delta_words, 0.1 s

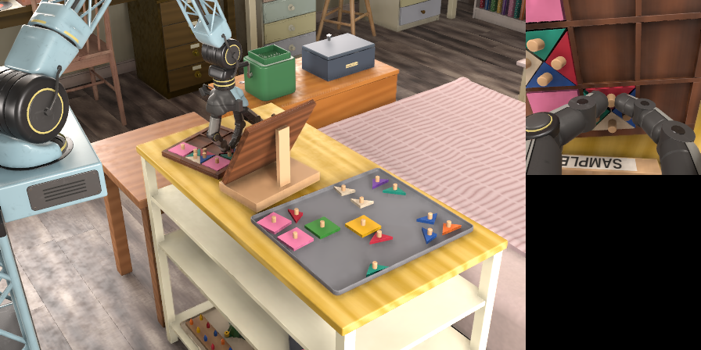R -133 938 1770, 1 100 0, 73 -1 69, 6, tips 0 -18 176, 30 126 156, 0 11 179, -30 126 156. Base. Camera 983, -2 51 86, 100 4 0

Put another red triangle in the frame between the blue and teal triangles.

R right 0 open 19t500487498i500502498m500507499r500502497 B500500500
